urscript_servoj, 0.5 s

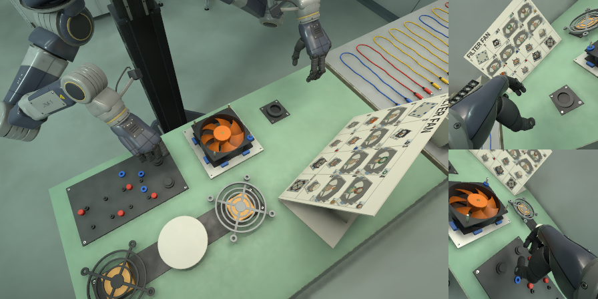R joints 61 63 -74 124 56 -85 28, 426 -164 100, 1 1 -100, 92 40 1, 11, tips 18 28 106, 18 65 108, 6 43 74, -10 40 66, -22 39 60. L joints 77 58 -52 117 59 -99 15, 423 349 146, 1 0 -100, -100 0 -1, 62, tips 15 -8 124, 23 -85 125, 6 -85 125, -10 -40 66, -22 -39 60. Torso joints 550. Base. Camera 785 -153 680, -40 24 -88, 51 86 0
servoj([1.0723, 1.0915, -1.2833, 2.1725, 0.9702, -1.4794, 0.4854]) # right
rq_move(226) # right
set_thumb([0.018, 0.028, 0.106]) # right
set_index([0.018, 0.065, 0.108]) # right
set_middle([0.006, 0.043, 0.074]) # right
set_ring([-0.010, 0.040, 0.066]) # right
set_little([-0.022, 0.039, 0.060]) # right
servoj([1.3497, 1.0126, -0.9008, 2.0491, 1.0230, -1.7335, 0.2537]) # left
rq_move(91) # left
set_thumb([0.015, -0.008, 0.124]) # left
set_index([0.023, -0.085, 0.125]) # left
set_middle([0.006, -0.085, 0.125]) # left
set_ring([-0.010, -0.040, 0.066]) # left
set_little([-0.022, -0.039, 0.060]) # left
set_torso([0.550])
set_base([0.000, 0.000, 0.0000])

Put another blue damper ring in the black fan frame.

servoj([1.5153, 0.9823, -1.3395, 2.1625, 1.1302, -1.4108, 0.0370]) # right
rq_move(225) # right
set_ring([-0.010, 0.040, 0.065]) # right
set_little([-0.021, 0.039, 0.060]) # right
servoj([1.3481, 1.0129, -0.9022, 2.0475, 1.0207, -1.7326, 0.2539]) # left
set_little([-0.022, -0.039, 0.059]) # left
set_base([0.000, 0.000, -0.0002])
